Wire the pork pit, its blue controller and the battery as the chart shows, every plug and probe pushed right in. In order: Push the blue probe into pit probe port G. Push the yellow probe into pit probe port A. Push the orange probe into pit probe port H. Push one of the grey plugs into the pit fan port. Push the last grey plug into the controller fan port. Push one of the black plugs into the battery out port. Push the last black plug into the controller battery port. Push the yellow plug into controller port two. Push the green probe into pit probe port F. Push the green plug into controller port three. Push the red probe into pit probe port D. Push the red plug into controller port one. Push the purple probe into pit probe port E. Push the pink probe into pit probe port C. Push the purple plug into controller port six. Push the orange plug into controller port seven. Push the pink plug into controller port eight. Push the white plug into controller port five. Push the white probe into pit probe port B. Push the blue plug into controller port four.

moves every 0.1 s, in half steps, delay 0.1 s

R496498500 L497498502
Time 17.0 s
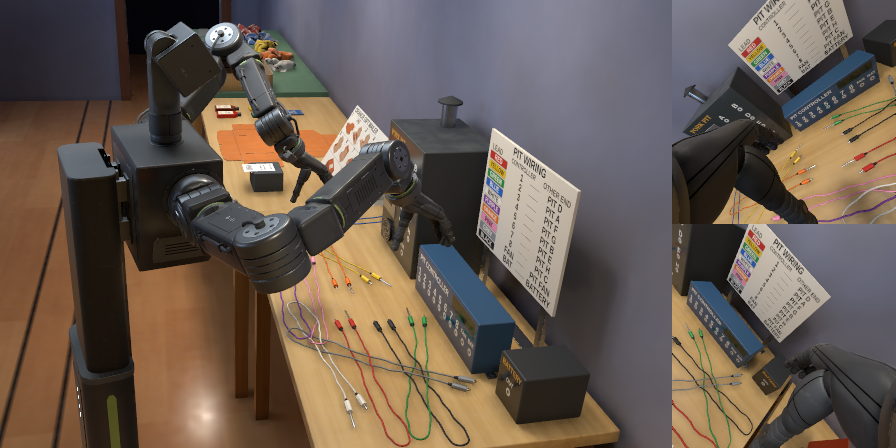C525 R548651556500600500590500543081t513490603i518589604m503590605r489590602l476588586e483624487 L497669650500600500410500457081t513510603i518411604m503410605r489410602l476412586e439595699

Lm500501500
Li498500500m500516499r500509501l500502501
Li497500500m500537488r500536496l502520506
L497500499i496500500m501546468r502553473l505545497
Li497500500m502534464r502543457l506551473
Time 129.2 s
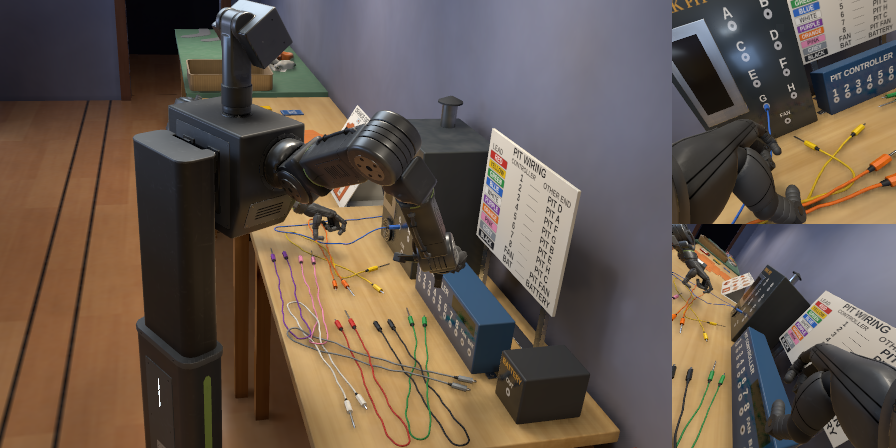C525 R568689593513594532535466587013t514522591i514558591m506537562r491534556l482533550e525596528 L505730720531589466406525479021t514484591i514438591m505463562r492466555l482467550e406656737

L361514510520550490500i500504500
L361516507522550494500
L361516507522548498500t500498500
L362518504523548500500t500499499i500502499
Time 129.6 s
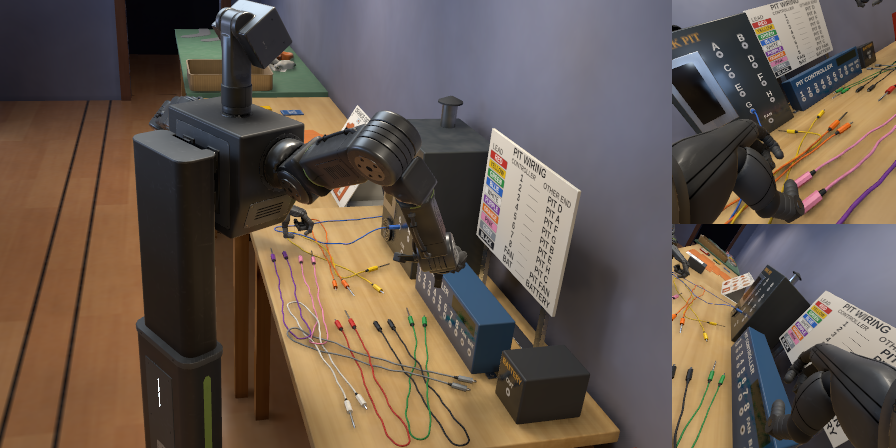C525 R568689593513594532535466587013t514522591i514558591m506537562r491534556l482533550e525596528 L483733721527591468405531509017t513482591i514442592m505463562r492466555l482467550e391653733

L362518504524548502500t501493498i501507497m500500498r500500499l500500499
L362518504525548503500t500499500i500501500m500501500r500500501l500500501
L362518504526548505500t501495499i501503499m500500499r500500499l501500500
L363518506525548506500t500501501i499496502m500500501r500500501l500500501
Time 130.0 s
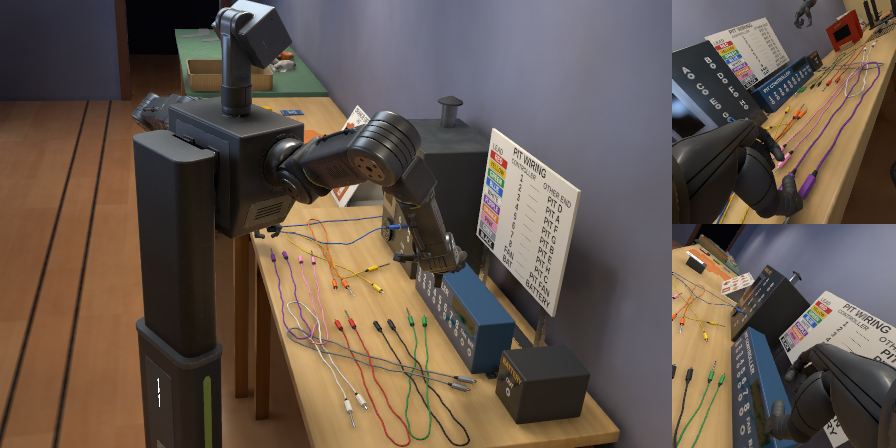C525 R568689593513594532535466587013t514522591i514558591m506537562r491534556l482533550e525597528 L460736722519595476411527538011t514478590i515446590m505464562r492466555l482467550e382647730

L362518504525548506500
L362518504526548508500
L362518504526548508500i500499500
L364518503525548510500
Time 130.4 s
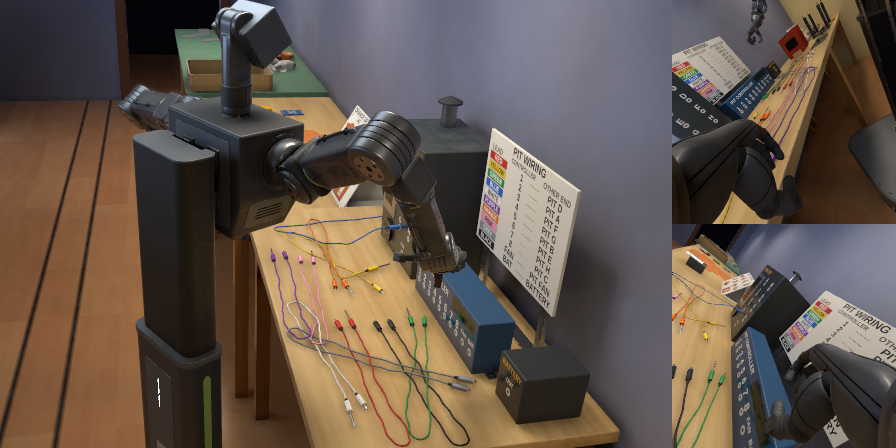C525 R568689593513594532535466587013t514522591i514558591m506537562r491534556l482533550e525597528 L438739723511599487424517563013t514479590i514443592m505464562r492466556l482467550e376641726

L365518505525546510500
L365516505525546510500
L367516504523546512500
L374514504522544513500
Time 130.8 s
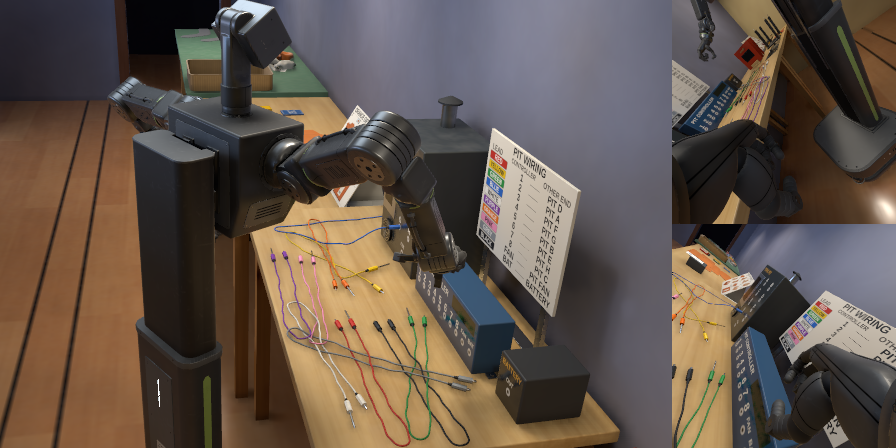C525 R568689593513594532535466587013t514522591i514558591m506537562r491534556l482533550e525596528 L416742725504600499442503582013t514479591i514443592m505464562r492466556l482467550e371636723

L397512504518536510500
L425508504512526509500
L456504501509516506500
L479502501
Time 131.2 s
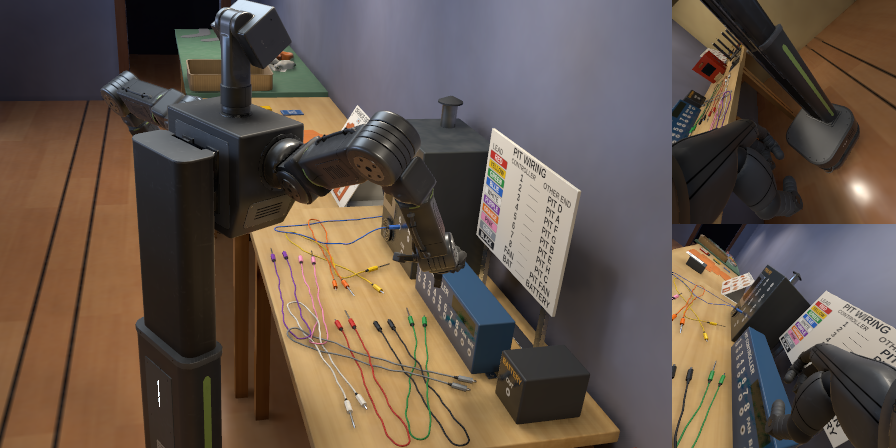C525 R568689593513594532535466587013t514522591i514558591m506537562r491534556l482533550e525596528 L400743726499600508459492591013t514479591i514443592m505464562r492466556l482467550e369633721

hold
hold
hold
hold
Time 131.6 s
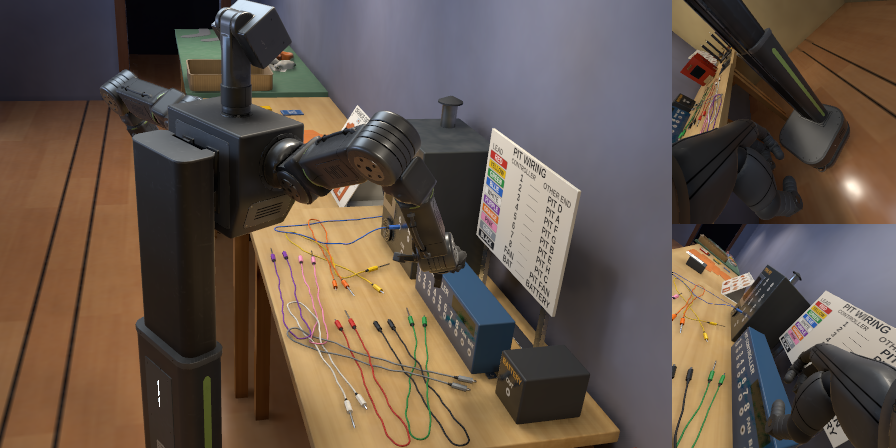C525 R568689593513594532535466587013t514522591i514558591m506537562r491534556l482533550e525596528 L398744726498599510462490592013t514479591i514443592m505464562r492466556l482467550e369632721

hold
L501500497
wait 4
R499490498e500492500 L500492500e500492500
R499476498e500476500 L500478500e500478500
R499458498e500458500 L500458500e500460500
